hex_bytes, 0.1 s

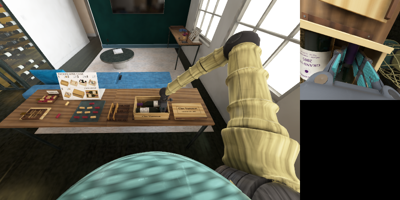R 118 770 582, 1 100 1, 1 1 -100, 29. Base. Head -10 47. Camera 843, 0 73 68, 100 0 0

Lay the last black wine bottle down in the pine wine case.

7FA7FE7F3800800800FFF800800800800800
